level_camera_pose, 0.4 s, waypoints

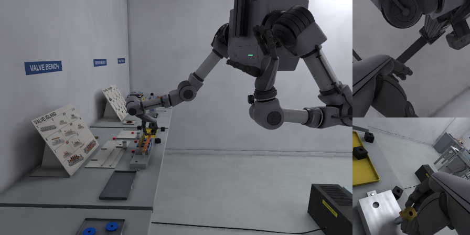R -159 459 1457, 1 100 0, 86 -1 51, 23, tips 14 27 124, 22 65 125, 5 65 125, -12 43 55, -28 40 51. L 195 -28 750, -78 -62 -4, -62 78 -4, 96, tips 15 12 123, 26 -105 124, 5 -106 125, -16 -106 122, -40 -102 103. Base. Camera 545, 0 24 97, 100 -1 0
R460615614501600500586499551023t500500500i500500500m500500500r500500500l500500500 L549493438422438496438578496096t500500500i500500500m500500500r500500500l500500500 B500500500

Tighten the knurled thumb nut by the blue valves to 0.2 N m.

R460615614500600500519500598035t500495500i501508500m500507500r500497508l501498507
